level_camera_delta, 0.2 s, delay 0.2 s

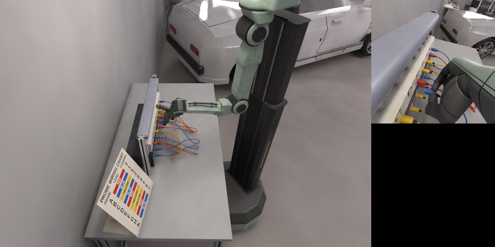R -140 981 1064, -40 91 -3, 11 8 99, 0, tips 22 42 128, 25 67 131, 8 55 75, -14 52 67. Base. Camera 1977, -1 68 73, 100 1 0

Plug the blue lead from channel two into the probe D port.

R487528490500491500501t503518491i504483489m500500500r500500500 B500500500
